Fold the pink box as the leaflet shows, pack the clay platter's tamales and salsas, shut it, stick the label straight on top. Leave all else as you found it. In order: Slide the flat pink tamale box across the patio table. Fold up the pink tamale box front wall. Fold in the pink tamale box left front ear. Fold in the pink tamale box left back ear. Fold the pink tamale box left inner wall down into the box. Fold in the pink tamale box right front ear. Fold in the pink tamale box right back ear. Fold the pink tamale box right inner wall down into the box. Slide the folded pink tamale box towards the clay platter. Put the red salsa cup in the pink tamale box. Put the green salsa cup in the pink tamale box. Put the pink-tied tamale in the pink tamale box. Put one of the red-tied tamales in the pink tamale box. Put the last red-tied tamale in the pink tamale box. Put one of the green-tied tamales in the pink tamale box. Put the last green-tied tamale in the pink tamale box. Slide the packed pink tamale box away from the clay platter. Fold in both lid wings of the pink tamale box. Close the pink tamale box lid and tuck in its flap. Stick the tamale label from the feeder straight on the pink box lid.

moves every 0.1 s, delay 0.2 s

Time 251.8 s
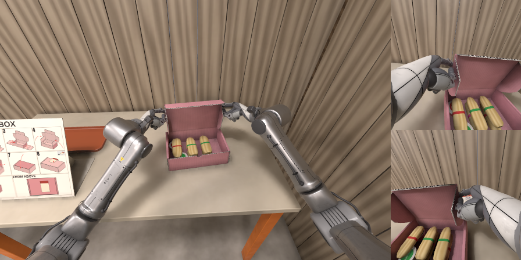C540 R527613401427568512498481598000t527585602i530622630m505543570r489540564e595623296 L472613391565567535531520407000t527414601i531380630m505456570r489459563e413632283 E498539

R501508481509499501500i502496501 L505508482509501502500
R501510483509499501500i502496502 L505510483509501502500
R500511484508499502500 L504512484508501501500i501503502
R500512485508499501500 L504513485508501501500t500501502i501504502
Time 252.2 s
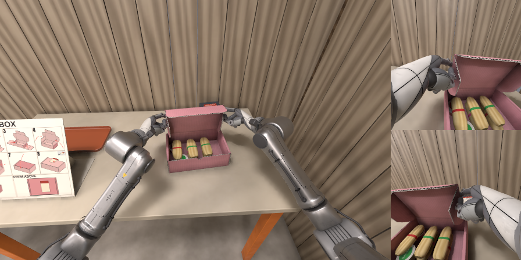C540 R528616395426564520499469595000t527585601i531621630m505543570r489540564e596630287 L473616385563564543530531410000t527414601i531379630m505456570r489459563e415639273 E498539

R500513485508498501500t500500501i501494502 L503513486508501502500
R503513487508495499500 L501513487506505504500t500501502i500504501
R505513490507491497500i500494502 L498512489505510505500t500501502i500504501
R507511493505486494500 L495511491503514507500i500505502
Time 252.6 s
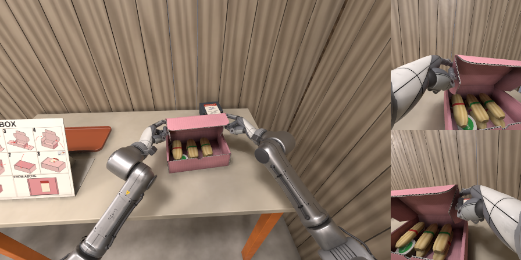C540 R530621390425561525496457590000t527585602i532620630m505543570r489540564e598634278 L474621380563561548525542413000t527415602i532380630m505456570r489459563e416643264 E498539

R509510495504484492500i500495502e542467514 L492510492502516508500i499505502
R511509496503483491500i500495502e538462518 L491508493501517509500
R511507497503484492500e530465518 L491507494500516509500t500501501
R508502498501489495500i499496502e518475513 L493503496499510506500
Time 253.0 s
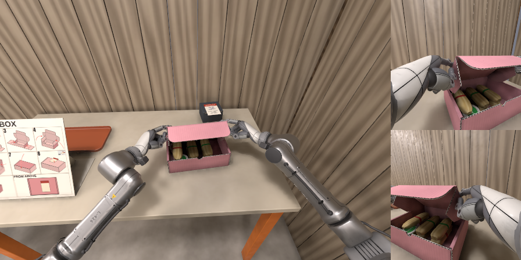C540 R533625387427566514475454585000t527585602i533618631m505543570r489540564e613622281 L471625377565566538504547412000t527415602i531382631m505456570r489459563e397635264 E498539

Lt500500499
R501498498i498497501
Ri498498501 Li499501500
R501498500500499498500i498498500
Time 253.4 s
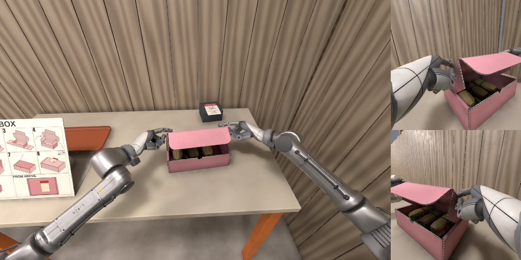C540 R535626387428569508465454582000t527585602i532617632m505543570r489540564e618616284 L470626375565569532494546411000t527415602i531383632m505456570r489459563e388628267 E498539

R505490506499493490500 Li500501500
R508481512499486481500i499498500
R504478517500482476500i499500500 Li500501500
R495482518502481475500i501503499
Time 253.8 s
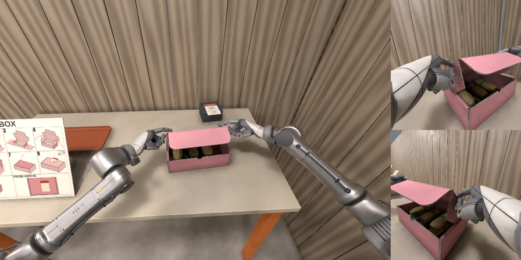C540 R537623389438578501451460578000t527585602i530615632m505543570r489540564e620608292 L470626376564570532494546411000t527415602i531382631m505456570r489459563e388628267 E498539

R484489519505479476500
R475495519506478477500 Li500502501
R470498519507478478500
R469499518508479479500
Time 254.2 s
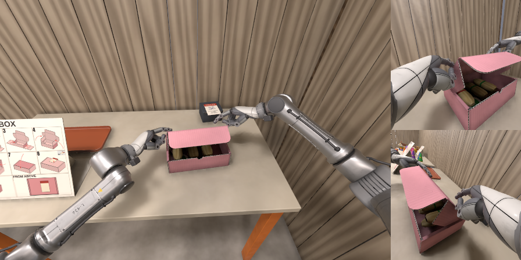C540 R532620397472596492418481553000t527585602i531618631m505543570r489540564e611592311 L470626375564569532494546411000t527415602i531381631m505456570r489459563e388628267 E498539

R471501516508479479500
R474505512507481481500
R484510501505488487500
R495513491503495494500 L499497498501501501500
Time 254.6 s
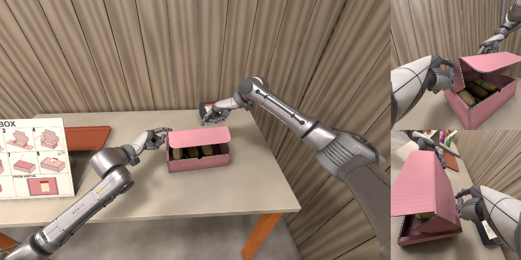C540 R523621404498600497404499529000t527585602i531618631m505543570r489540564e592581326 L470626375564569532494546411000t527415602i531381631m505456570r489459563e388628266 E498539

R502510490 L497483495505506509500
L497469490509511517500i499501501
L511472480512509520500i500499500
Ri503497502 L527485471513505518500i500498499
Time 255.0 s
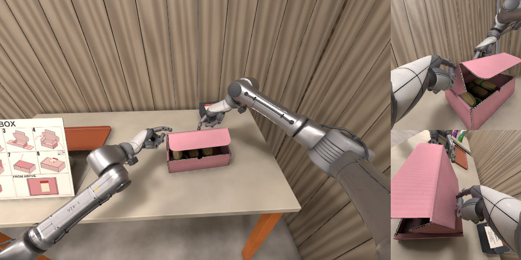C540 R521625402503600500403503525000t527585602i529622630m505543570r489540564e592583325 L468620374558575532482550415000t527415602i531383632m505456570r489459563e381620270 E498539

Ri503496502 L539493465513502515500
L542495465513501514500e527522501
Ri504496501 L541498468512501513500e530520503
L539501474510501511500
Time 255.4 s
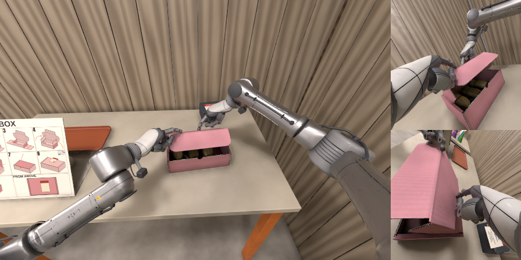C540 R522625402503600500403503525000t527585602i529621630m505543570r489540564e592583325 L481616361541580544466559427000t527415602i531381631m505456570r489459563e387625271 E498539

Ri504495502 L533506486506501507500
Ri504494502 L527511497503501503500
L523513504501501501500
L519513506
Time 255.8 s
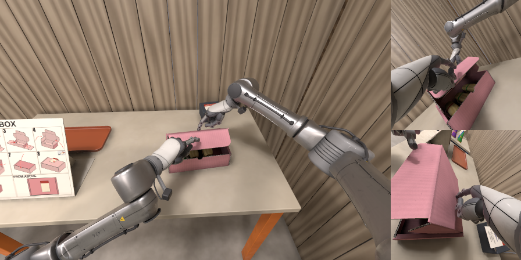C540 R521625402503600500403503525000t527585602i530621630m505543570r489540564e592583325 L494619356533579552458562433000t527415602i531381631m505456570r489459563e400633272 E498539

Ri503494502 L511513506
L504513504
R500502496i503494502 L499513503
Ri503493502 L498513504
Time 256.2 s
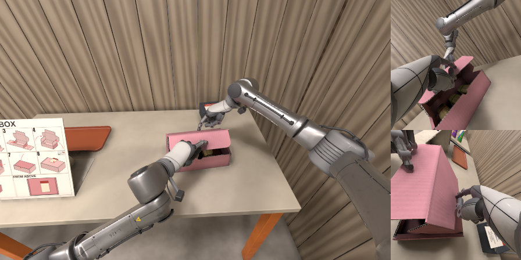C540 R521625402503600500403503525000t527585602i531620631m505543570r489540564e592583325 L500624358533579552458562433000t527415602i531381631m505456570r489459563e405635271 E498539

R501502496 L498512505
L499512505
R501503496 L499512505i499501501
R501504496i502494502 L499513505
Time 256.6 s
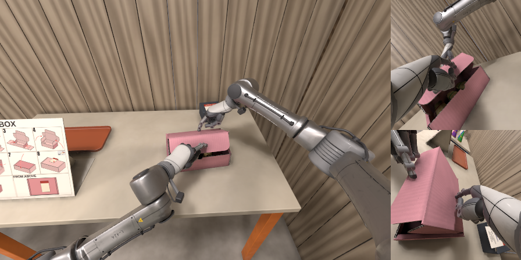C540 R522625402503600500403503526000t527585602i532619631m505543570r489540564e592583325 L499630360533579552458562434000t527415602i532381631m505456570r489459563e405637269 E498539

R501504496 L500512504
R501504496 L500512503i498500500
R500504496 L500511500
R500504496 L500511498i497499500e501502497
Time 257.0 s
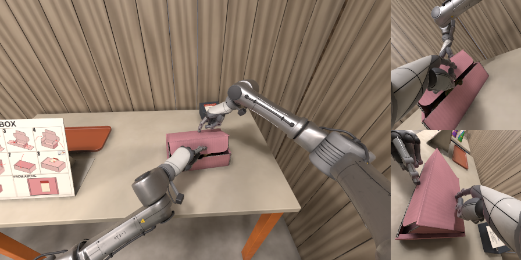C540 R522626401503600500403503525000t527585602i532619631m505543570r489540564e593584325 L499635362533578552458562434000t527415602i532382631m505456570r489459563e406638267 E498539

R501504496i501494502 L501510497
R501504496 L501509497i497499500
R501504496 L501509497
R501504496 L500507497i498499499
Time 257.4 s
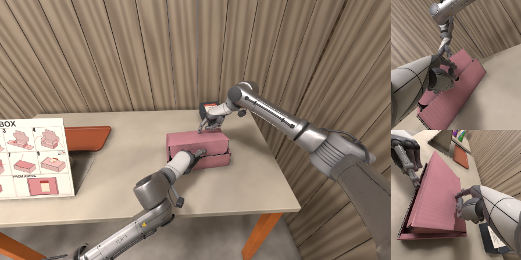C540 R522627400503600500403503525000t527585602i532618631m505543570r489540564e593585324 L499639361533578552458562434000t527415602i531381631m505456570r489459563e407639265 E498539

R501505496 L499502492
R501506496 L499496487
R501507496 L499493484
R501507496i501495502 L499489485499500501500i501501500
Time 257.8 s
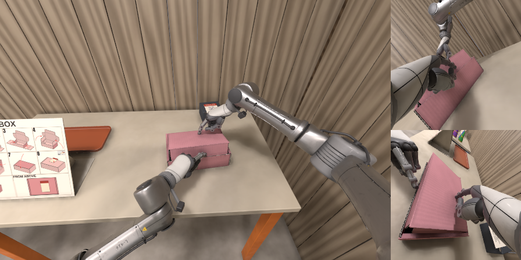C540 R522629399503600500403503525000t527585602i531618631m505543570r489540564e594586324 L499640357533579552458562433000t527415602i529381631m505456570r489459563e407640261 E498539

R501506496 L491473491494501504500
L483457498487503508500i502500500
L478454508481506513500
L478462517478507517500
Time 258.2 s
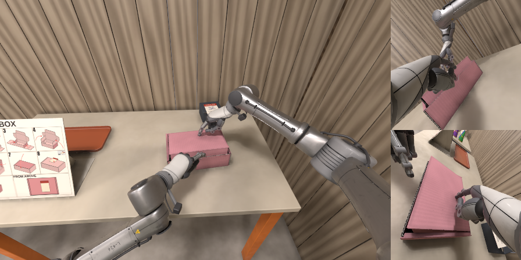C540 R522630399503600500403502525000t527585602i531619631m505543570r489540564e594587323 L495631354530584545454554429000t527415602i530381631m505456570r489459563e399633270 E498539

L479476529476508519500
L482487536476507519500
L489493525484505512500
L496495509493502505500
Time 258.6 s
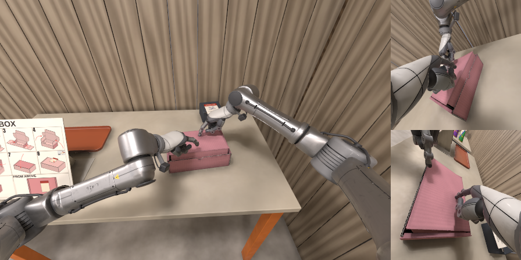C540 R522630399503600500403503525000t527585602i531618631m505543570r489540564e594587323 L486622363510599513438516424000t527415602i531381631m505456570r489459563e390603299 E498539

hold
L499498499
Ri501495501 L500500499
L500507499
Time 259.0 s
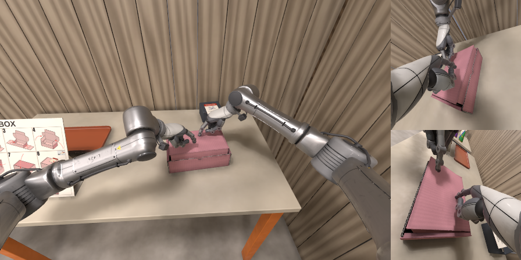C540 R522630399503600500403503525000t527585602i531618631m505543570r489540564e594587323 L485621366505600506436508424000t527415602i531381631m505456570r489459563e391598303 E498539

L499513497
L498517497
R500500498 L498517496500501500500
R500493498 L500516496
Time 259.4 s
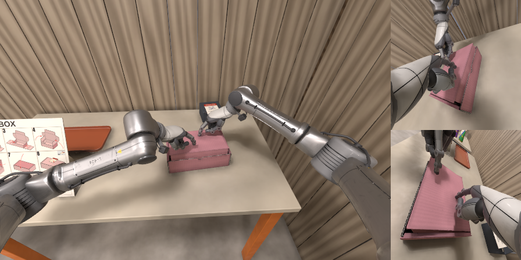C540 R522630399503600500403503525000t527585602i531618631m505543570r489540564e594587323 L484625365505600506436508424000t527415602i531381631m505456570r489459563e390601301 E498539

R501485498 L500515496
R501480499i500499500 L500514497i500501501
R500479499i499504499 L501512498
R500479499 L501512498e501504498
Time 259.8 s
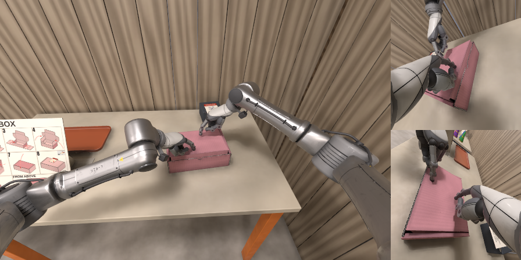C540 R522625399504600500403504525000t527585602i532614632m505543570r489540564e595584324 L484632364506600507435509425000t527415602i531380631m505456570r489459563e390604299 E498539

R502480499i499504499 L500508498e500502499
R511487498501503503500 L499493499i500501500e499495503
R522494498503507506500i500501500 L496477500e496486507
R530499498504509508500 L484473505500503500500
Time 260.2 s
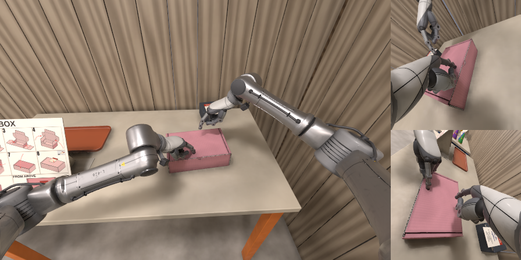C540 R525618398501600500404501528000t527585602i531619631m505543570r489540564e597581324 L484632364506600506435509425000t527415602i531382631m505456570r489459563e390605298 E498539

R531500498504508509500 L469478510500505500500
R529500498503508509500 L456484515500506500500
R528500498503508508500 L450488517500507500500
R528500498504509508500 L449491517500508500500
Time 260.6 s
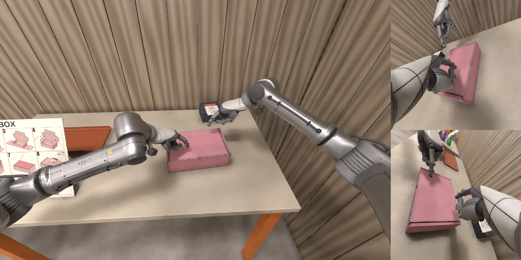C540 R537618398489599506409488539000t527585602i531619631m505543570r489540564e609586315 L470624368506600506430509429000t527415602i531382631m505456570r489459563e381595297 E498539

R529500498504509508500 L450492517500507500500
R529500498504509508500 L451491517500507500500
R528500498504508508500e519507479 L451491516500507500500
R528501498504508508500 L450491517500507500500
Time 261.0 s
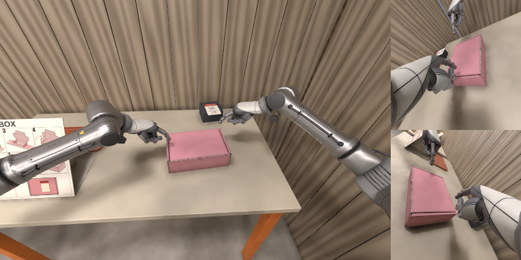C540 R547618399480597513415477548000t527585602i531619631m505543570r489540564e619591306 L452622375507600506423509436000t527415602i531382631m505456570r489459563e370584292 E498539

R526500498503508508500 L453492515500507500500
R518500498502505505500 L470494509
L489497503
hold
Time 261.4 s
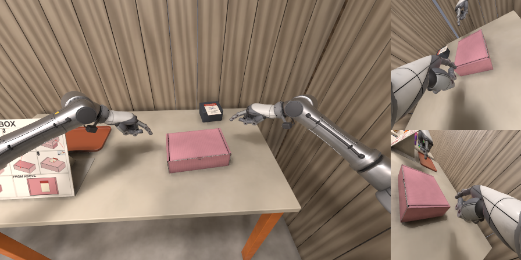C540 R556618399472594520423466555000t527585602i531619631m505543570r489540564e625593297 L434619381508600505418509444000t527415602i531382631m505456570r489459563e366577289 E498539

hold
hold
hold
hold
L500500499
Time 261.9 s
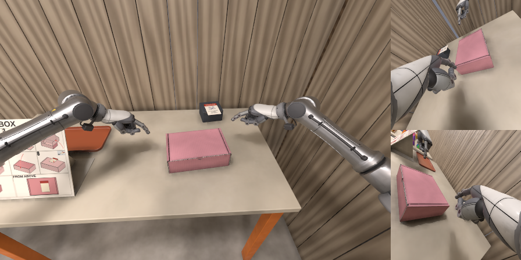C540 R557618399472594520423466555000t527585602i531619631m505543570r489540564e625593297 L434619381507600505418509443000t527415602i531382631m505456570r489459563e366577290 E498539

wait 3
Rt500498502
Rt496486515i498498501m500498512r500498505
Rt490455532i496496503m500511542r499499529
Rt485427531i495494504m501545561r498522558
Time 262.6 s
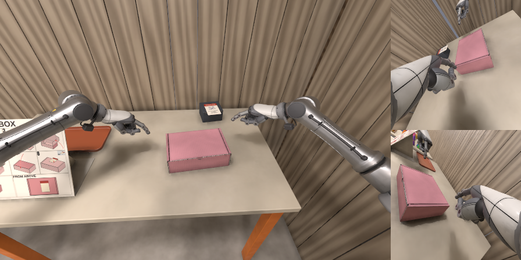C540 R557618399472594520423466555000t527584603i531619631m505543570r489540564e625593297 L434619381507600505418509443000t527415602i531382631m505456570r489459563e366577290 E498539

Rt487429517i496495503m501568550r498559560
Rt491447500m501557522r500565537
Rt496472495r501544510
Rm500510499r501518499
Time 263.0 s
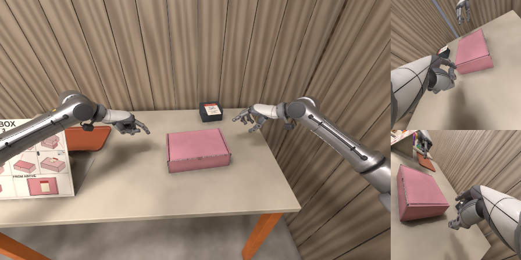C540 R557618399472594520423466555078t512510637i526613635m506595635r487576630e625593297 L434619381507600505418509443000t527415602i531382631m505456570r489459563e366577290 E498539

Rm500504500r500513498
R495500506501505501500t501504500i500498500m500496500r500503499
R485502519504513502500i500497500r500499499
R476503528506519503500t501507501i500494500m500492500r500493500
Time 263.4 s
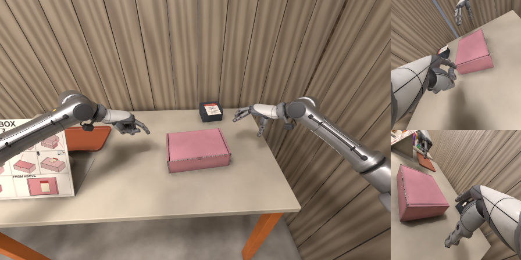C540 R557618399473594520424466555104t509491633i525611635m506612635r488610632e625594298 L434619381507600505418509443000t527415602i531382631m505456570r489459563e366577290 E498539

R472503531506521504500t501506501i500495499m500495500 L500500499
R471503531507522504500t501508500m500493500r500494500
R472504531508522504500t502510500i500495499m500492500r500492500
R472504531508522503500t502510500i500493500m500490500r500490500
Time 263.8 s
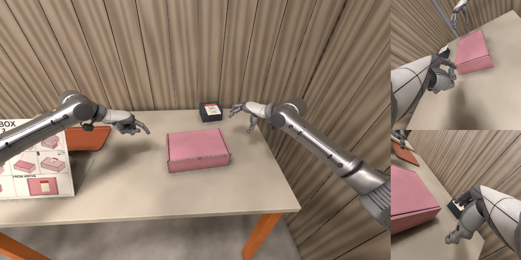C540 R548620411475591532442459570087t510499634i525601636m506603635r488604632e612604302 L434619381507600505418509443000t527415602i531382631m505456570r489459563e366577290 E498539

R472503531507522503500t502510500i500490500m500489500r500489500
R472503531507522503500t502510500i500489500m500489500r500489500
R473503532508522503500t502510500i500490500m500489500r500489500
R478503524506518502500t501509500i500490500m500490500r500494500
